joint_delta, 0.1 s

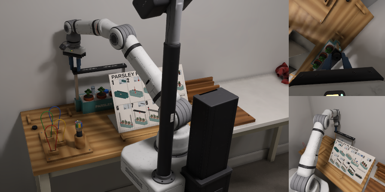R joints -12 47 55 0 77 -112, 734 148 256, 1 0 -100, 83 56 1, 30. Torso joints 554. Base. Camera -875 784 984, 74 -50 -46, -55 -84 3

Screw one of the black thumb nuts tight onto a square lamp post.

R499502496499502473488 B500500500
